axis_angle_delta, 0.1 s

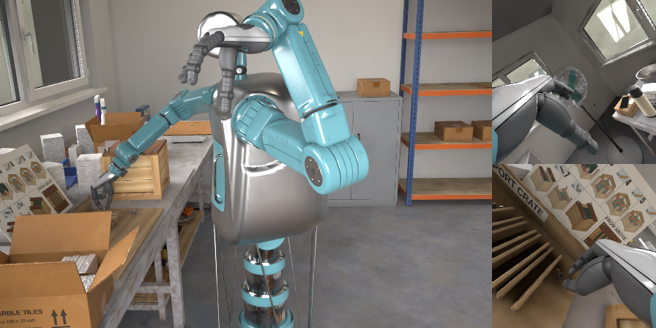R 504 -473 37, 0 0 -100, 98 -20 0, 4, tips 15 33 124, 16 60 125, 7 43 74. L 215 563 571, 40 32 -86, -57 -64 -51, 96, tips 15 12 123, 21 -106 124, 4 -106 125. Base. Camera 309 1302 666, -19 -94 -27, -98 21 -3

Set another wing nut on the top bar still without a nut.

right position: 0.0 0.0 -0.9; rotation: -0.08 0.09 -0.99 0.2; thumb: 0.0 0.0 0.0; index: 0.0 0.0 0.0; middle: 0.0 0.0 0.0
left position: 0.0 0.0 0.0; thumb: 0.0 0.0 0.0
base: 0.0 0.0 0.0
